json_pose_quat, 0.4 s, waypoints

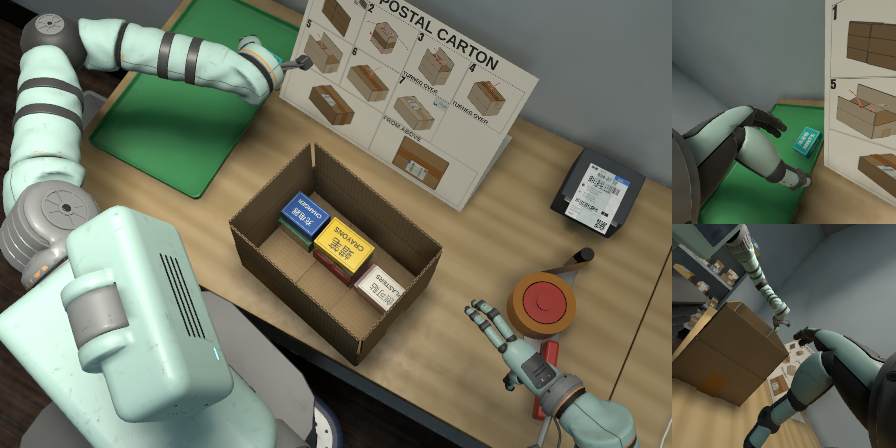R 387 -253 206, 3 58 -82, 16 80 57, 81, tips 13 -31 88, 18 110 90, 4 111 91. L 509 346 146, 25 -5 -97, -30 -95 -3, 66, tips 13 0 105, 18 -79 105, 4 -78 106. Base. Camera 80 -228 1245, 26 24 -94, 70 -71 1
{"right": {"position": [0.387, -0.253, 0.206], "rotation": [0.011, -0.083, -0.949, -0.304], "gripper": 0.081, "thumb": [0.013, -0.031, 0.088], "index": [0.018, 0.110, 0.090], "middle": [0.004, 0.111, 0.091]}, "left": {"position": [0.509, 0.346, 0.146], "rotation": [0.003, 0.979, -0.155, 0.129], "gripper": 0.066, "thumb": [0.013, 0.000, 0.105], "index": [0.018, -0.079, 0.105], "middle": [0.004, -0.078, 0.106]}, "base": [0.000, 0.000, 0.000]}

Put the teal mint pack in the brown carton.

{"right": {"thumb": [0.013, -0.032, 0.089], "middle": [0.003, 0.110, 0.091]}, "left": {"position": [0.557, 0.418, 0.060], "rotation": [-0.008, 0.982, 0.063, 0.176], "thumb": [0.012, 0.000, 0.105], "index": [0.018, -0.078, 0.105]}}
